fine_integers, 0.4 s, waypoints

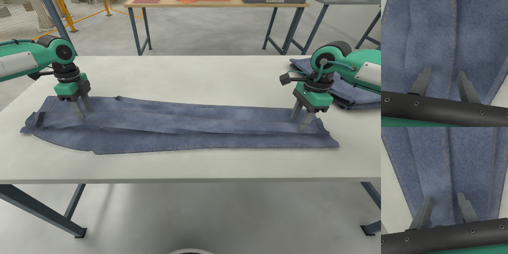R 553 -362 836, -11 0 -99, 99 1 -11, 47. L 611 381 831, -11 1 -99, 99 1 -11, 47. Base. Head 0 46. Camera 135 0 1239, 69 0 -72, 0 -100 0
55266,-36244,83553,-21595,-21748,1176,4658,61087,38117,83109,-21540,-21700,1103,4719,0,0,0,-1,7996

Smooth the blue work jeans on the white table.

55183,-36247,82873,-21600,-21748,1160,4658,61073,38040,82388,-21543,-21707,1106,4719,-19,1,-1,-1,7996
